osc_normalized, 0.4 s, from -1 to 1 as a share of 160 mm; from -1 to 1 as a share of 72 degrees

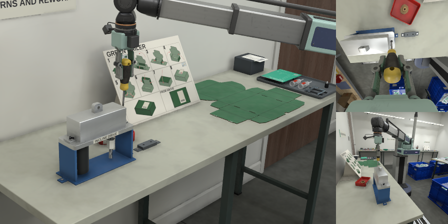R 615 -624 1074, 0 0 -100, -100 4 0, 31. Camera 1678 520 1581, -69 -62 -38, -68 73 5

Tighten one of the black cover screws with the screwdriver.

[0.027, -0.001, -0.014, -0.002, -0.002, -0.580, 0.43]
